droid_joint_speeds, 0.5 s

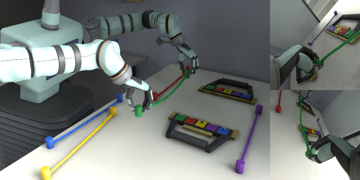R joints 108 81 -81 117 103 -61 48, 544 -169 119, -1 0 -100, 83 56 -1, 15, tips 13 25 104, 20 53 105, 6 52 105. L joints 94 69 -62 106 94 -86 77, 605 179 118, 0 0 -100, -98 17 0, 14, tips 13 -26 104, 19 -52 104, 4 -54 105. Torso joints 136. Base. Camera 823 -825 516, -37 83 -43, 91 40 0

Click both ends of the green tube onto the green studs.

[0.08, -0.72, 0.01, -0.61, 0.00, -0.08, 0.01, 1.00, 0.000, 0.000, 0.000, 0.000, 0.000, 0.000, 0.000, 0.000, 0.000, -0.12, 0.04, 0.11, -0.50, 0.08, 0.21, -0.66, 1.00, 0.001, -0.003, -0.002, 0.000, 0.002, -0.001, 0.000, 0.002, -0.001, 0.000, 0.000, 0.000, 0.000]
